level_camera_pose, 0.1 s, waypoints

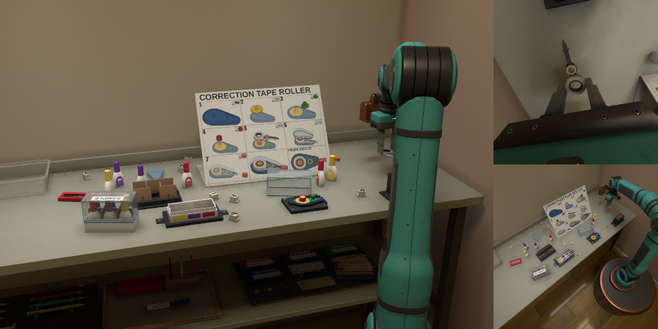R 438 578 1559, 0 100 0, -94 0 -34, 37. Camera 661, 0 37 93, 100 1 0
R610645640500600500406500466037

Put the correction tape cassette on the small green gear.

R605639635500600500411500454027
